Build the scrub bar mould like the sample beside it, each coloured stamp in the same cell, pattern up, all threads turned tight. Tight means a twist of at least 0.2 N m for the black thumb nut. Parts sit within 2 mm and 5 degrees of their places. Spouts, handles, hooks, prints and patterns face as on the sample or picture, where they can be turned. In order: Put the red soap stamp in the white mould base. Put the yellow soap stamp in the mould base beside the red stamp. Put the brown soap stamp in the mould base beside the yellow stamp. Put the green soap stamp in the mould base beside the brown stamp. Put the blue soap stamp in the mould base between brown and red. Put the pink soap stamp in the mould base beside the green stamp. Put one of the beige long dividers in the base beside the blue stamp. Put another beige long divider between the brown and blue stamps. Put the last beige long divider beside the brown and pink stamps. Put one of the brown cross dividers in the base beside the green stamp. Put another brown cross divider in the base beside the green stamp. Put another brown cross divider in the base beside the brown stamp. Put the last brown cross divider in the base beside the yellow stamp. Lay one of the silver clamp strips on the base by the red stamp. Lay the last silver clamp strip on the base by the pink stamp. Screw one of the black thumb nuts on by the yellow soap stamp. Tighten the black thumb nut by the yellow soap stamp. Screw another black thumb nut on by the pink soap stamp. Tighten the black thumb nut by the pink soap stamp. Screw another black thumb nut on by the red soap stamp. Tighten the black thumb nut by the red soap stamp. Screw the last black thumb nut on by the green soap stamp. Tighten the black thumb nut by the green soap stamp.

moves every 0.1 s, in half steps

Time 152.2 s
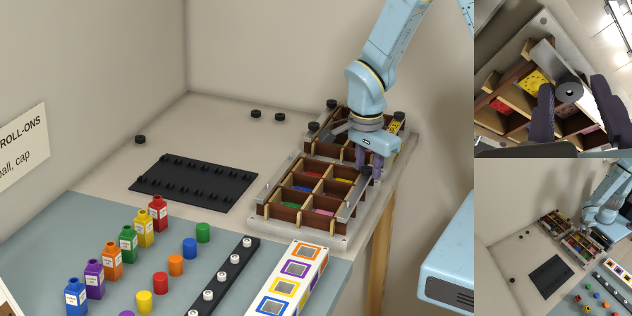C529 R561701596501600501572500430034e589578567

R492500486500384500500
R496500485500384500500
R499500486500384500500
R502500483500384500500
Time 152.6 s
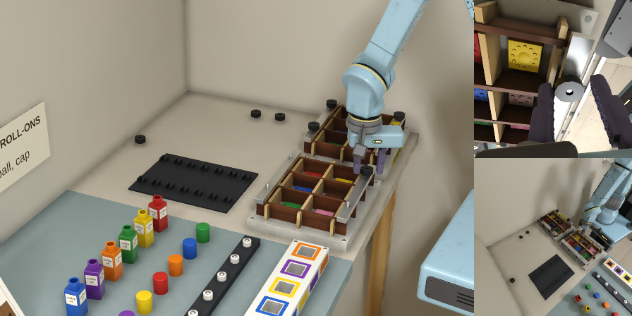C529 R560701593500600500599500511034e592577572

R506500485499384498500
R510500487499384498500
R511500489500384500500
R514500492501382502500
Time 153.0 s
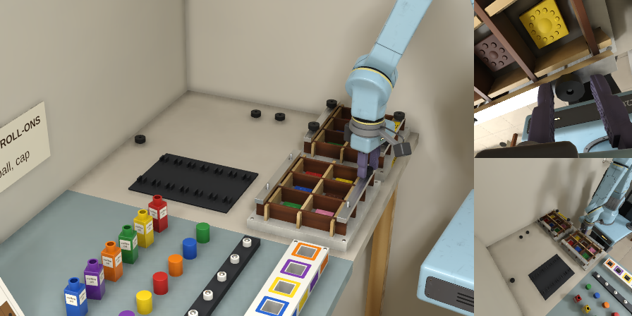C529 R562701590501600500554500584034e596576576

R515500496500384500500
R516500498500384500500
R515500503500384500500
R515500506500384500500
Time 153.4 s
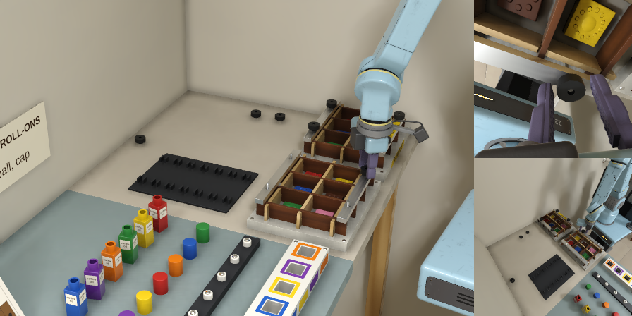C529 R565701589500600500470500595034e599576581

R515500509500382500500
R511500511500382500500
R508500514500384500500
R505500516500382500500
